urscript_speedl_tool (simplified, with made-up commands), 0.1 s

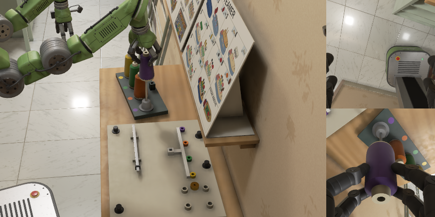R -50 892 1448, 12 95 27, -92 0 39, 27, tips 19 -21 146, 18 22 146, -18 20 145, -18 -19 145. L -423 1017 1823, 0 100 0, 38 0 -92, 126, tips 18 74 147, 18 -74 147, -18 -74 147, -18 74 147. Base. Camera 1144, 1 61 79, 100 -1 0

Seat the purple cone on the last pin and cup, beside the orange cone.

right: speedl(in_tool([0.005, -0.003, 0.025, 0.06, 0.12, -0.02]), a=5)
right: rq_move(230)
right: set_thumb([0.000, 0.000, 0.000])
right: set_index([0.000, 0.000, 0.000])
right: set_middle([0.000, 0.000, 0.000])
right: set_ring([0.000, 0.000, 0.000])
left: speedl(in_tool([0.000, 0.000, 0.000, 0.00, 0.00, 0.00]), a=5)
left: rq_move(0)
left: set_thumb([0.000, 0.000, 0.000])
left: set_index([0.000, 0.000, 0.000])
left: set_middle([0.000, 0.000, 0.000])
left: set_ring([0.000, 0.000, 0.000])
set_base([0.000, 0.000, 0.00])
